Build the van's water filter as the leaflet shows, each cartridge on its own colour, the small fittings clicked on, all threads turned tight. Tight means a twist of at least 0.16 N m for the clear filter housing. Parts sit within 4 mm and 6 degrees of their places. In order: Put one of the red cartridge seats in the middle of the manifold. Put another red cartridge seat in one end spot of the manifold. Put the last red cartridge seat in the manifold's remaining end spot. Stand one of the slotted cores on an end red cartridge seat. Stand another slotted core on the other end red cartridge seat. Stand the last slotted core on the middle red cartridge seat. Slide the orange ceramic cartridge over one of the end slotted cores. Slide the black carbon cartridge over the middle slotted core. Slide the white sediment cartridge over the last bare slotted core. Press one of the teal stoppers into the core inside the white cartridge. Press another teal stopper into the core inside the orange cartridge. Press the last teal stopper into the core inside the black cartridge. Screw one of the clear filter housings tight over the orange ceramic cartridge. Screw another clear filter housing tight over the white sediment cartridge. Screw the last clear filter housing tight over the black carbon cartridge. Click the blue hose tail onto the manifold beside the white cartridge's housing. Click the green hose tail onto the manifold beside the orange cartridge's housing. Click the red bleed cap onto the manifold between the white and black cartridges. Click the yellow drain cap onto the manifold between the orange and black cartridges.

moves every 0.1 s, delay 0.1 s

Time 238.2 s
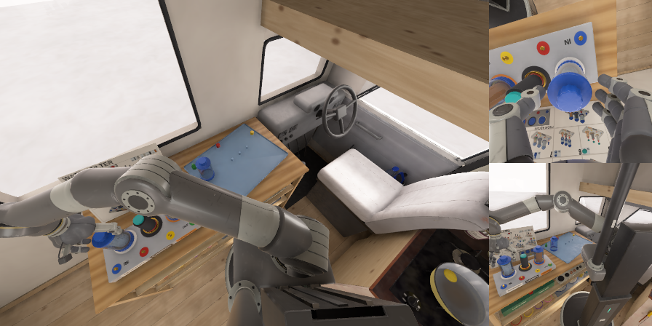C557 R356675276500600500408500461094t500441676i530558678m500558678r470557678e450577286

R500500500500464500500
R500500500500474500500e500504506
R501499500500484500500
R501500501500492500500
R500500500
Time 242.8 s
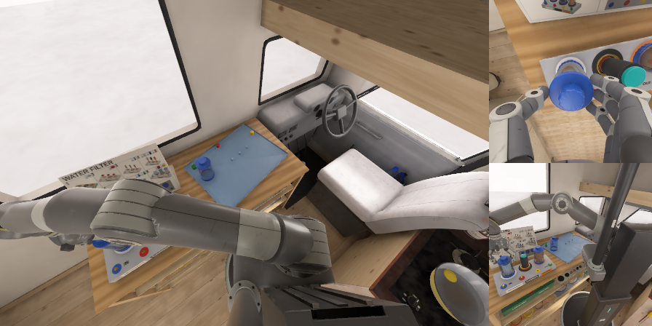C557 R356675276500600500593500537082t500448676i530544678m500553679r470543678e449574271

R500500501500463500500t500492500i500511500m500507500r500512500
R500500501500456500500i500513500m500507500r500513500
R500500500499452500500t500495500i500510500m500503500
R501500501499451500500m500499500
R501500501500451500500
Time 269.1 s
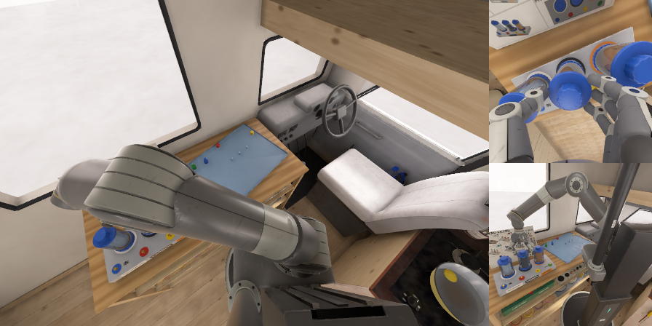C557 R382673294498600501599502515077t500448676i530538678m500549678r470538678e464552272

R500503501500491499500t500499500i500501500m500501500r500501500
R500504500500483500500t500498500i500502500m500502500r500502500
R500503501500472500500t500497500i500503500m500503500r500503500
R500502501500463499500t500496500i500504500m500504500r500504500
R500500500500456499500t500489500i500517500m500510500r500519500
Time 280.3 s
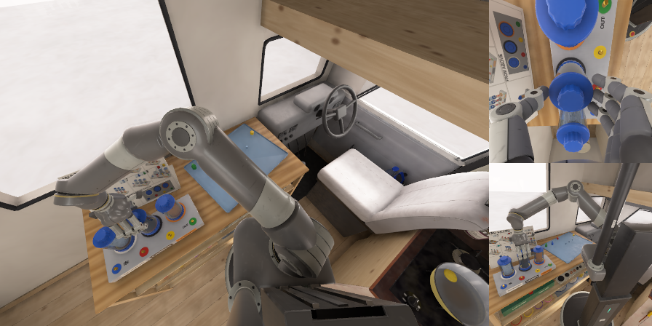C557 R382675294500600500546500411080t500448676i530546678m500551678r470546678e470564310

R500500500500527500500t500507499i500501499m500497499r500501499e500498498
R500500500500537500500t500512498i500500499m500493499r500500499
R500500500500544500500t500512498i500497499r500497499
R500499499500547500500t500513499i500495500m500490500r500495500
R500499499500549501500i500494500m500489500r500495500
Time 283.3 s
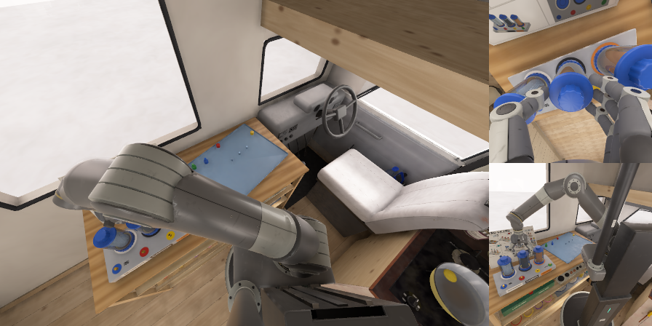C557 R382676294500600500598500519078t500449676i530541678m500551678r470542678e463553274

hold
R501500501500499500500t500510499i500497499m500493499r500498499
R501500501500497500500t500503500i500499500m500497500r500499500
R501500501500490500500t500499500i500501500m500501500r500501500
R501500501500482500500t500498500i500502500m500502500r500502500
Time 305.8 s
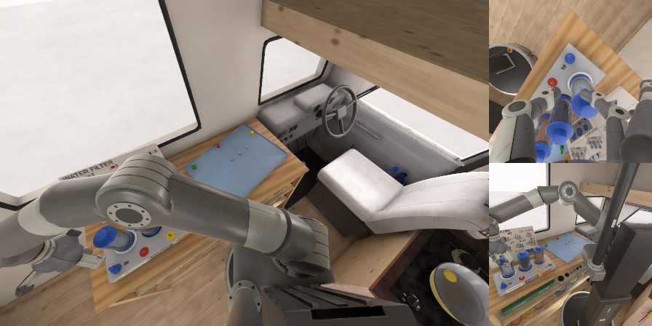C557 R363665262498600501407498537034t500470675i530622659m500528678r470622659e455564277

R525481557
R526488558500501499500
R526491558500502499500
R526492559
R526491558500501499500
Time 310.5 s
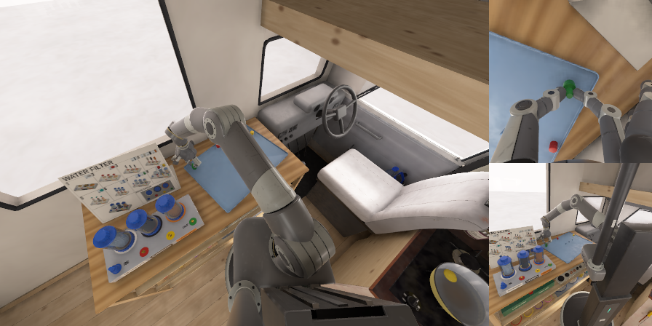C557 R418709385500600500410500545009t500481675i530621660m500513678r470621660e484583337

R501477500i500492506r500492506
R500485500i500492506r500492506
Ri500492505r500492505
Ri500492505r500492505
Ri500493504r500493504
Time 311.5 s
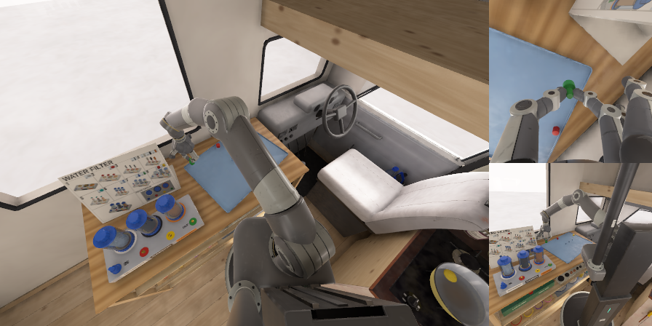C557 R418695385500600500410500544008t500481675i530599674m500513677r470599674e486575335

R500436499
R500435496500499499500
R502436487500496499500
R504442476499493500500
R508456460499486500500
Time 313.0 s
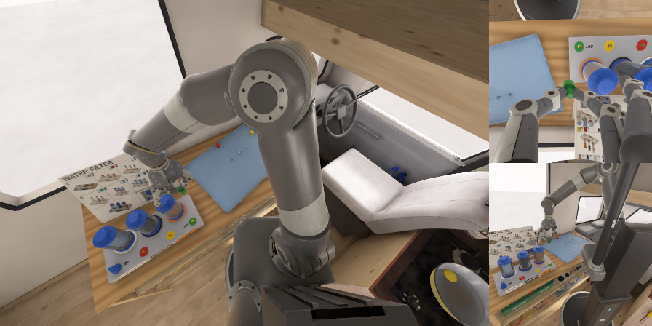C557 R429656321500600501413500451008t500481675i530594676m500513677r470594676e508531300

R507551464499488500500
R504557476499493500500
R502556486499496500500
R501543494
R501528499
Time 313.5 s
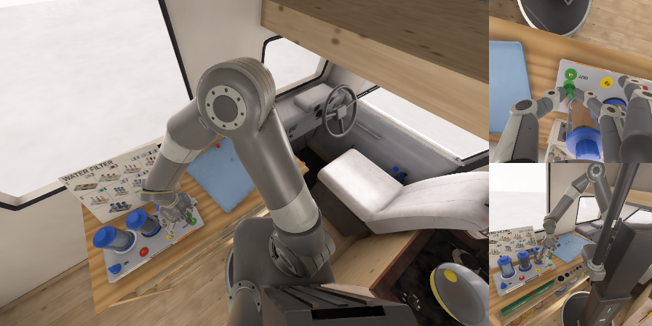C557 R432683300500600500429500430008t500481675i530594676m500513677r470594676e494540305

R501514501
hold
hold
hold
hold
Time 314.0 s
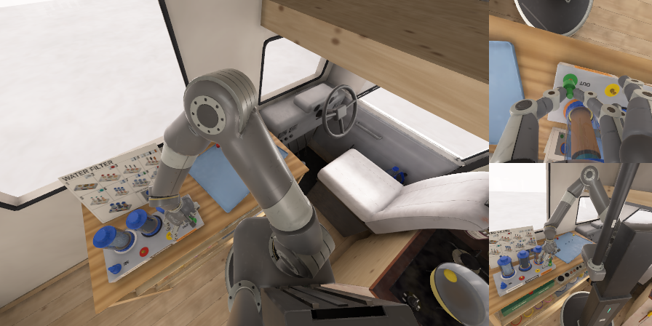C557 R433694299500600500429500429008t500481675i530594676m500513677r470594676e489544307

hold
hold
R500506500498500503500
R500512499496500505500
R501514500496500503500
R501512500
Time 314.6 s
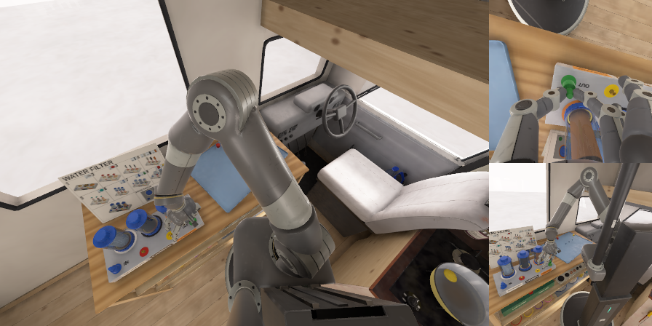C557 R432698299496600496429494429008t500481675i530594676m500513677r470594676e489545309

R500507500
hold
hold
R500502500t500515494i500502500m500476489r500502500
R500504500t500524489i500503499m500464480r500503499
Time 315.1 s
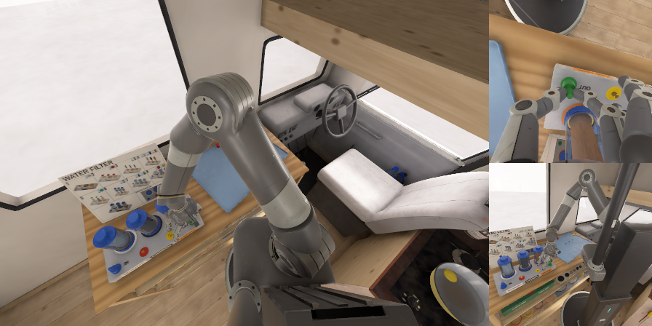C557 R433700299496600495429494430008t500482675i530594676m500513677r470594676e488548311

R500507500t500527486i500501500m500459475r500501500
R500511500
R500513500t500526487i500499501m500459474r500499501
R500516500i500499501r500499501
R500517500
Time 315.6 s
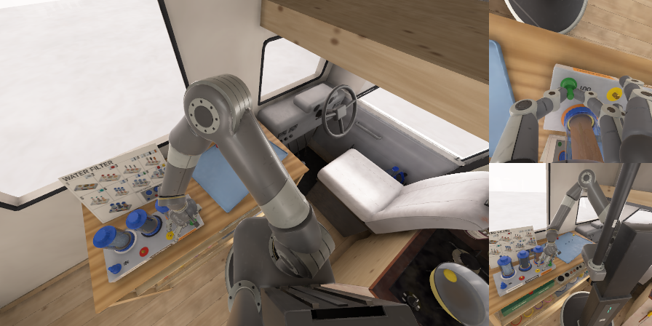C557 R432702300495600496430493429007t500483674i530596676m500513677r470596676e486549311

R500517500
R501517501i500499500m500460477r500499500
hold
hold
R501507501t500514495m500478491
R501500501t500500501m500499500
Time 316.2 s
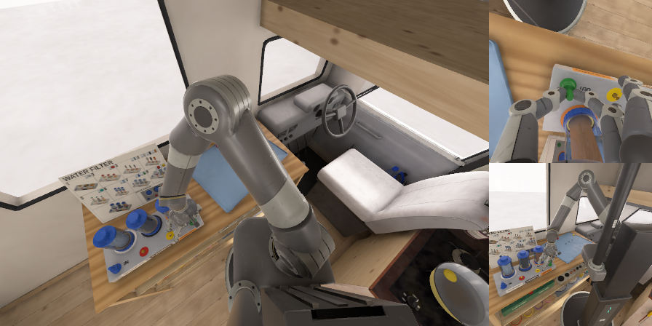C557 R431702300494600495430493429008t500482674i530594676m500513675r470594676e485549312

R501499500t500498500m500501500
R500498500t500498499m500502499
R500489500t500497499m500502499
R500476501t500492500i500509496m500509501r500509496
R501460504t500483501i500516491m500519502r500516491
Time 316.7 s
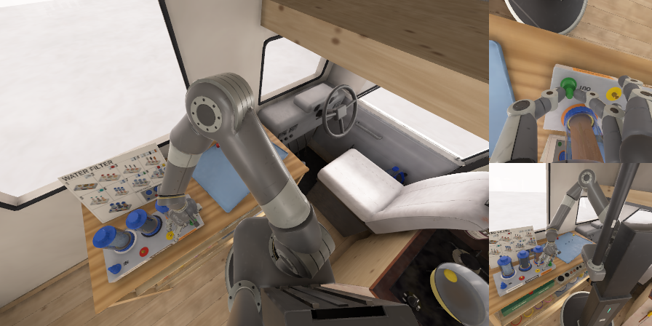C557 R433699299496600495429493429014t500478674i530594676m500515675r470594676e489547311

R502449508t500486501i500517490r500517490
R503447519500501500500i500516489m500511502r500516489
R505451532t500496501i500513491m500505501r500513491
R507463546500501499500i500510492r500510493
R508477556i500508494r500507494
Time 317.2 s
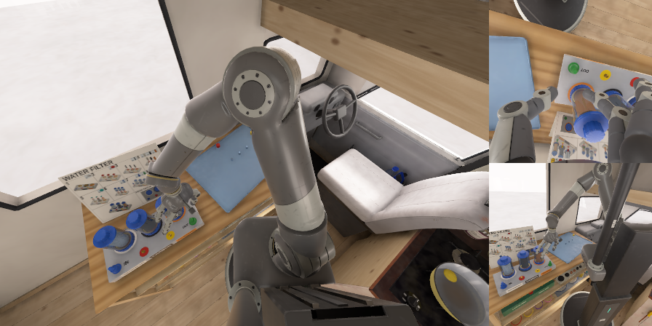C557 R434674308495600496429494430047t500464675i530616663m500534678r470616663e507535307

R509492561500502499500i500505496r500505496
R510503563
R510511562501502499500
R509515561501502499500
R509518560501502499500
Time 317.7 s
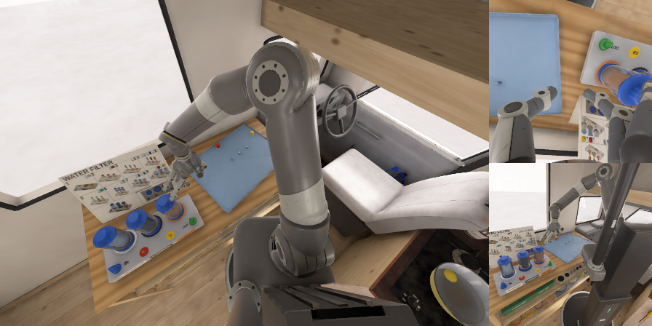C557 R439670341496600496427495432049t500463676i530624657m500535678r470625657e514539317

R509519560502502499500
R509519560502502499500
R509519559
R509520559502501499500
R509520559502502499500
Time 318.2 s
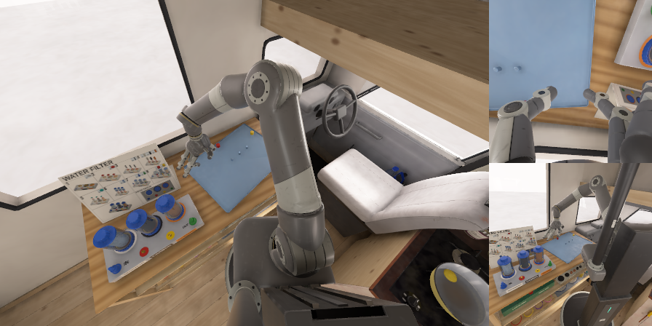C557 R444680374498600497425497434049t500463676i530624657m500535678r470625657e514554333

R508519559502502500500
R509520559502502500500
R509522559
R508523557502501500500
R507524551
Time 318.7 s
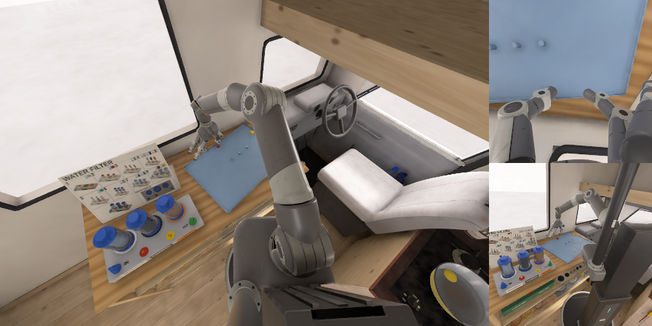C557 R449692408499600498423499436049t500463676i530624657m500535678r470625657e511575347

R506524545501501500500
R504522533
R501520519502500500500
R500512508
hold
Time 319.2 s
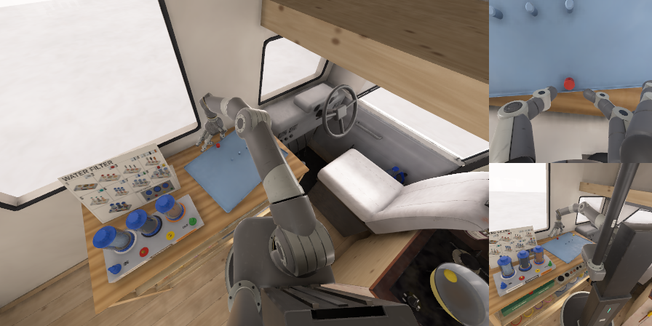C557 R453705428500600499422499437049t500463676i530624657m500535678r470625657e505600353

hold
hold
hold
hold
hold
R499505500t500505500m500495500
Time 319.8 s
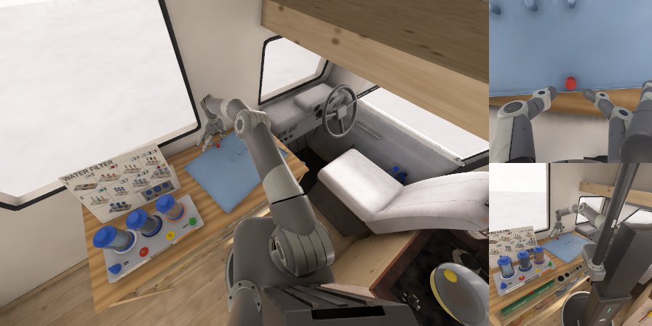C557 R452705429500600500422500437049t500463676i530624657m500535678r470625657e505600353

R499511500
R499517500t500505500
R499519500t500505500m500495500
R500517499t500505500m500495500
R500512500t500505500
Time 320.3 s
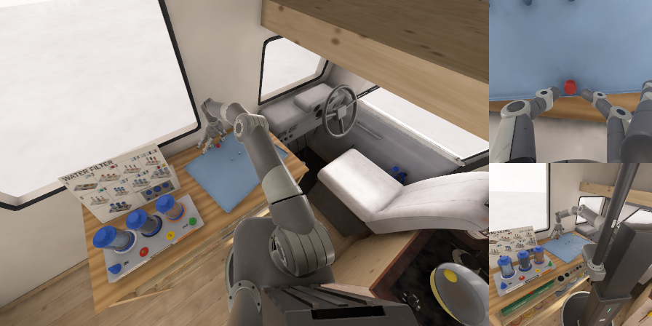C557 R452712429500600500422500437038t500468676i530624657m500529678r470625657e504605354

R500507500t500505500m500495500
R500503500t500505500m500496500
R500501500t500505500m500496500
Rt500505500m500495500
Rt500502499m500497499
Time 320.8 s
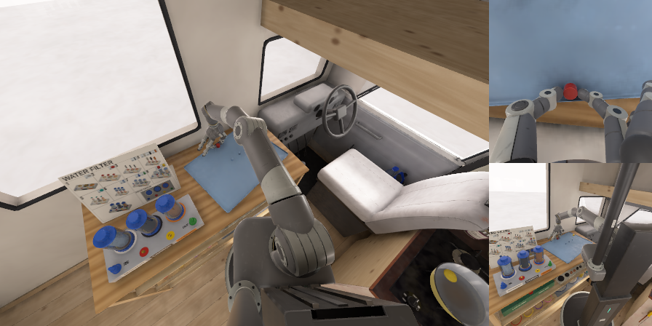C557 R452716429500600500422500437025t500475676i530624657m500523678r470625657e503608354

R500499500t500506497i500496504m500489496r500497502
R500491500t500511496i500493506m500482493r500493506
R500482500t500513495i500493506m500480492r500493506
R501476500i500492506r500492506
R501476500i500492506r500492506
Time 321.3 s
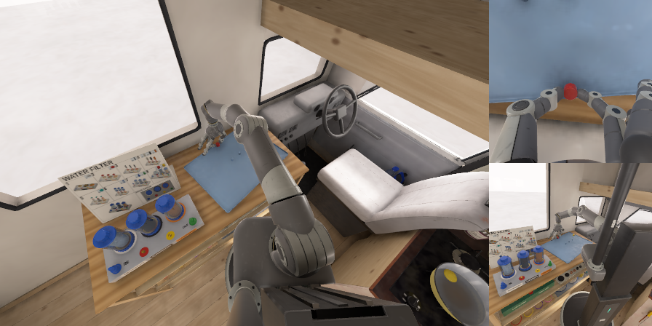C557 R452712429500600501422500437021t500477675i530619662m500521677r470620661e504605353

R500485500i500492506r500492506
Ri500492505r500492505
Ri500492505r500492505
R500500500i500494504r500493504
R500497500i500493504r500492504
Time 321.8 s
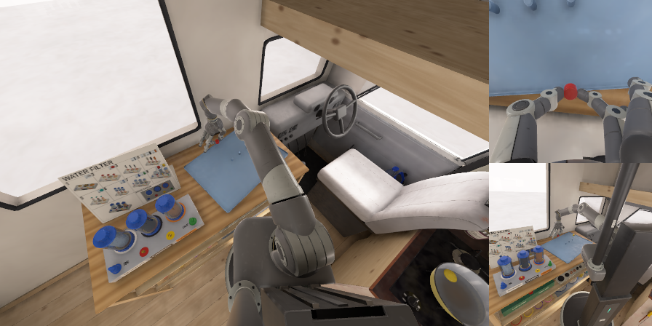C557 R452706429500600500422500437021t500477675i530608670m500521677r470608670e504600353

R500488499
R498478496i500498501r500494503e505484499
R493467483t500512496i500498501r500494503
R488460470
R482462458499501500500
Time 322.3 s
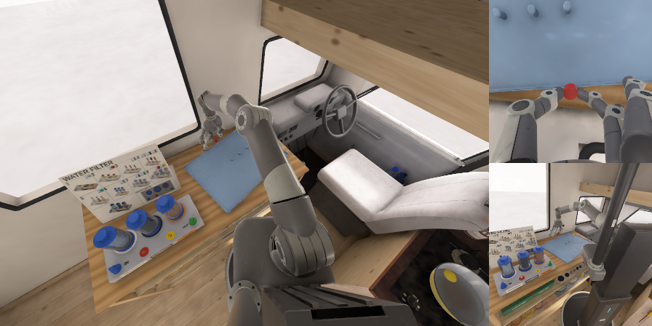C557 R450697426500600500422500437021t500477675i530601674m500521677r470598675e506592351

R478469450
R477475446499501499500
R477479444
R476482443499501500500
R475484443
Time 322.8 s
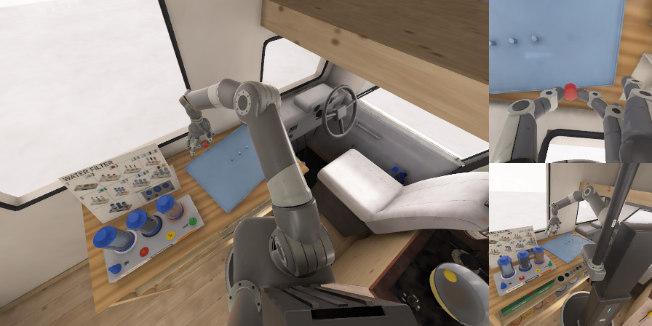C557 R439680399500600501421500439021t500477675i530600675m500521677r470595676e506567341

R476485443499501500500
R476485442
R476485443500501500500e492482479
R475486443
R475486443499501500500
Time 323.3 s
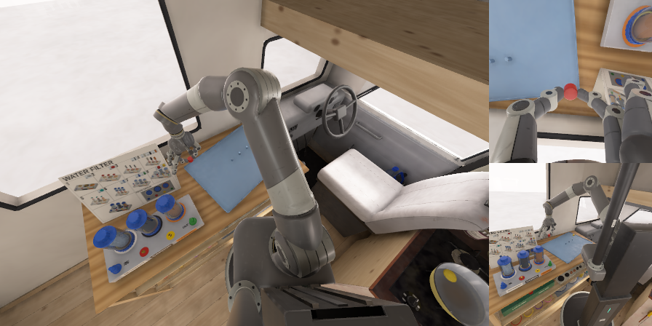C557 R425672367500600501420500440021t500477675i530599675m500521677r470595676e502553328

R475485442499501500500
R476486443499501500500
R476486443499501500500
R476486443499501500500
R476487443
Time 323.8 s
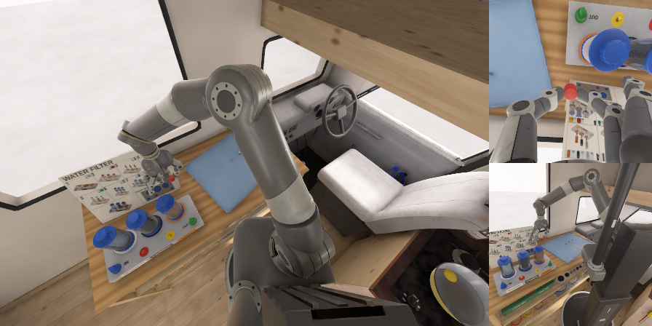C557 R411663335500600500419500442021t500477675i530599675m500521677r470595676e495546315

R475486443500501500500
R475486443
R476490442499501500500
R476495442499501500500
R475503443
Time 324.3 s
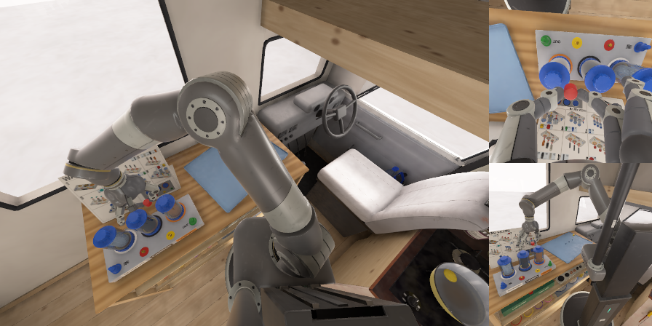C557 R398657302500600500417500444021t500477675i530599675m500521677r470595676e486543303

R476512444500501500500
R478525449
R481537456
R486549467
R490556478
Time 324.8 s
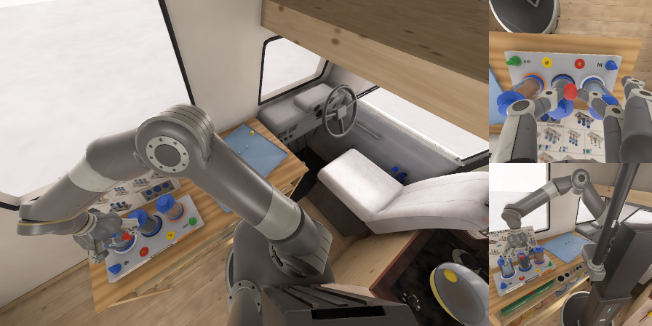C557 R385667273501600500417501445021t500477675i530599675m500521677r470595676e470552293

R495558487
R498555494
R500543499e486523505
R500528501500501501500
R501513502
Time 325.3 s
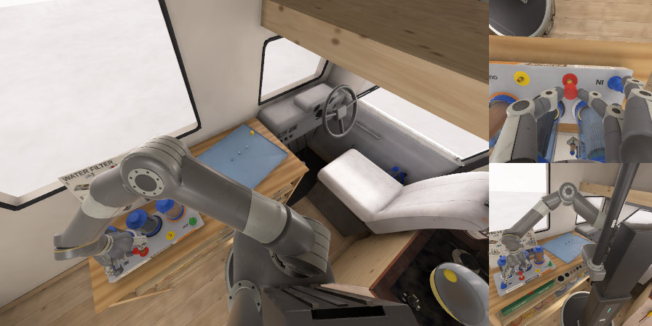C557 R382694265501600500417501445021t500477675i530599675m500521677r470595676e457568291

R501504501
hold
hold
hold
hold
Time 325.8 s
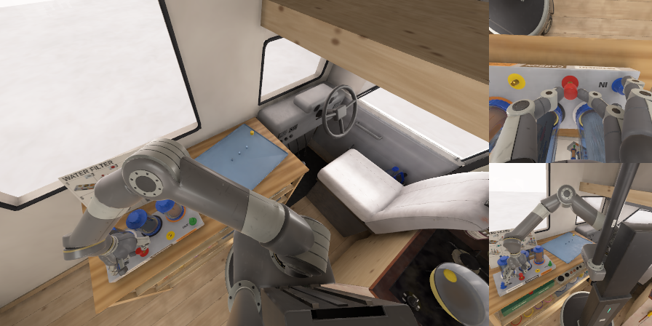C557 R382700266500600500416501446021t500477675i530599675m500521677r470595676e456570291

hold
R501505500499500502500
R502511501498500503500
R502514501
R501513500
R500507499
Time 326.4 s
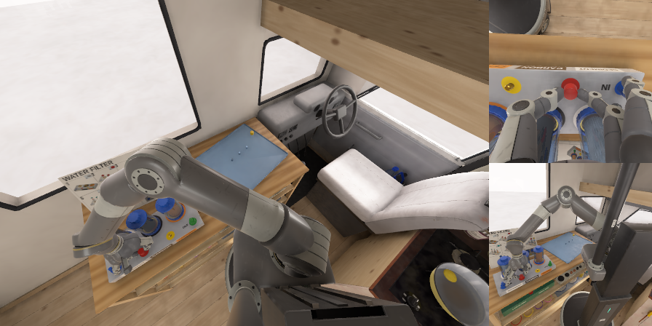C557 R383704266498600498416497446021t500477675i530599675m500521677r470595676e455571293

hold
hold
hold
hold
R500501501t500506498m500490496
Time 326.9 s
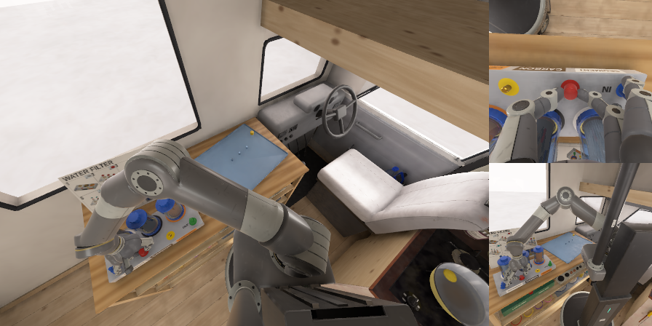C557 R382706266498600499416497446021t500477675i530599675m500521677r470595676e455572293

Rt500501500m500499500
Rt500498500m500501500
Rt500497500m500502500
R500496500t500498500
R500491500
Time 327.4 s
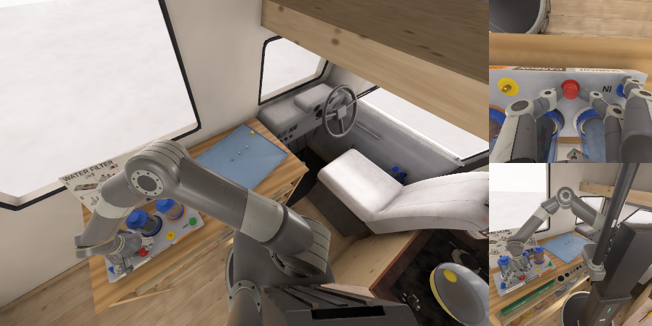C557 R382706266498600499416497446026t500474675i530599675m500523678r470595676e455572293

R501488500
R501489500t500499500i500511493m500501500r500513493
R500492499i500515490r500517491
R500496499i500516490m500501500r500521487
R500498500t500499500i500515489m500501500r500516489
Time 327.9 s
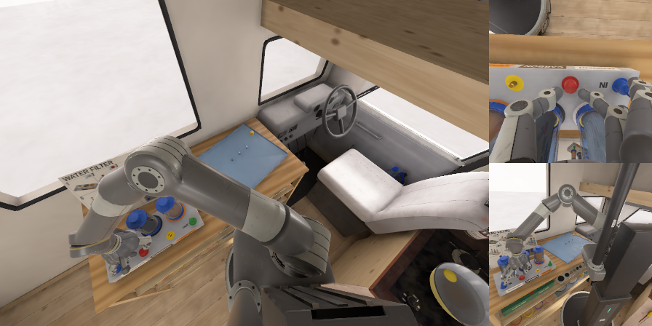C557 R382701266498600499416497446028t500473675i530610668m500524678r470608670e457569293

R500499500i500511492r500512490
Rr500508493
Ri500505496r500505496
Rt500503500m500497500r500503497
Rt500504500m500496500
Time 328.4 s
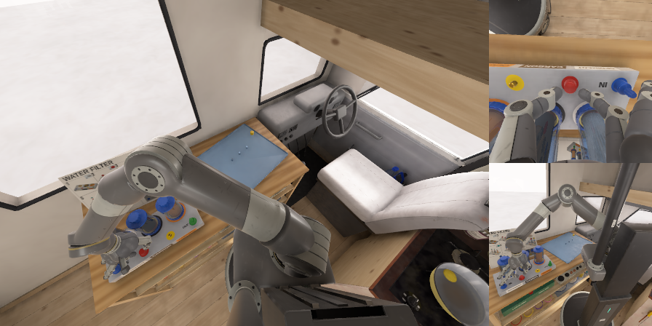C557 R382700266498600499416497446029t500473675i530624658m500525678r470624657e457569293

R500500500500501500500
Rt500504500m500496500
Rt500504500m500496500
Rt500504500m500496500
Rt500504500m500496500
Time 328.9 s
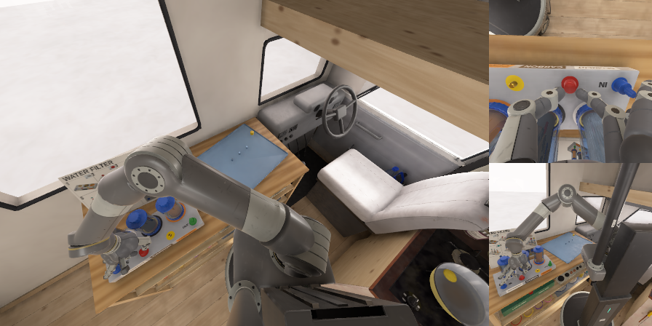C557 R382700266498600499416497446018t500478675i530623659m500519678r470619662e457569293

Rt500504500m500496500
Rt500504500m500496500
Rt500504500m500496500
Rt500504500m500496500
R500500500500499500500t500504500m500496500
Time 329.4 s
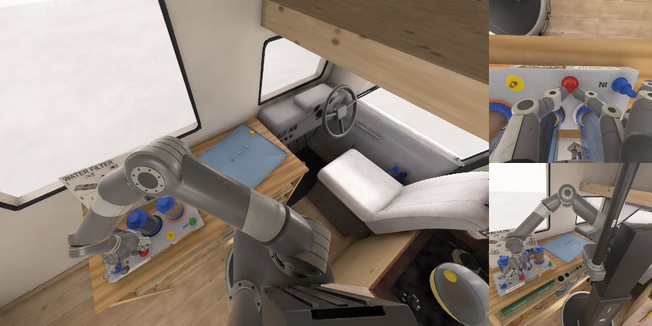C557 R382700266498600499416497446008t500483675i530623659m500514678r470619662e457569293

Rt500504500m500496500
R500503499t500504500m500496500
R500506498t500504500m500496500
R500508498t500501500m500499500
R501510499t500504498i500501499m500493497r500504496
